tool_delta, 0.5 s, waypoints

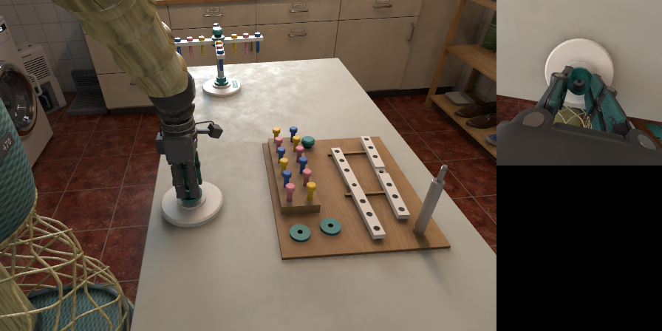R -145 510 588, 1 100 0, 2 0 -100, 33. Base. Camera 573, -2 62 79, 100 2 0

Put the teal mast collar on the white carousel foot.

R500499507500500500490 B500500500
